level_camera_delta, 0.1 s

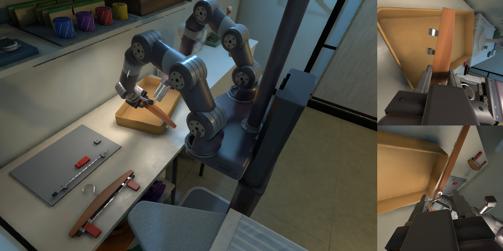R -105 677 946, -51 71 -49, 28 -40 -87, 62. L -175 699 931, 20 74 65, 51 -64 57, 40. Base. Camera 1678, 5 67 74, 100 -8 0

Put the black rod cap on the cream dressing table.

R500500500531458529500 L500500500500500500491 B500500500
